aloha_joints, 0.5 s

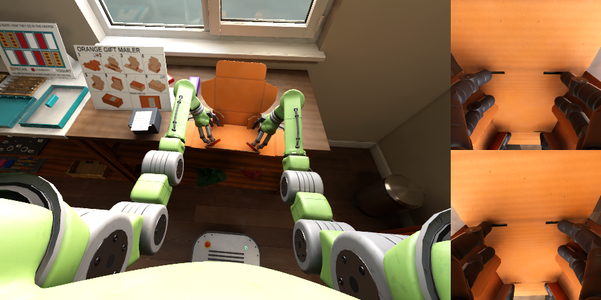R joints 0 16 35 54 68 -129 -124, 587 -105 24, 2 36 -93, -100 8 1, 81, tips 18 -49 147, 18 47 147, -18 51 147, -18 -51 146. L joints 0 18 43 38 65 -124 -137, 598 105 25, -2 -37 -93, 100 -7 0, 84, tips 18 50 147, 18 -50 147, -18 -50 147, -18 48 147. Torso joints 728. Base. Head 4 59. Camera 97 6 700, 52 4 -86, 8 -100 0
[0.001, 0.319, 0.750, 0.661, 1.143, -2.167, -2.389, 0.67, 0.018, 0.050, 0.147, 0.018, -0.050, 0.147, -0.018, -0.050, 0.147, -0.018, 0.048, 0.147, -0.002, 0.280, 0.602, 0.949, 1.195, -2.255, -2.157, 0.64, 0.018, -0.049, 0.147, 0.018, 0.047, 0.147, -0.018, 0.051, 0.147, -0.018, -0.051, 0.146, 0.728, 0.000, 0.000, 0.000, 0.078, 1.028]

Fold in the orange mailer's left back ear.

[0.002, 0.346, 0.695, 0.652, 1.115, -2.120, -2.430, 0.67, 0.018, 0.050, 0.146, 0.018, -0.050, 0.147, -0.018, -0.050, 0.146, -0.018, 0.051, 0.146, 0.001, 0.277, 0.568, 0.961, 1.169, -2.204, -2.205, 0.52, 0.019, -0.048, 0.146, 0.018, 0.037, 0.149, -0.018, 0.051, 0.148, -0.018, -0.051, 0.147, 0.727, 0.000, 0.000, 0.000, 0.078, 1.026]
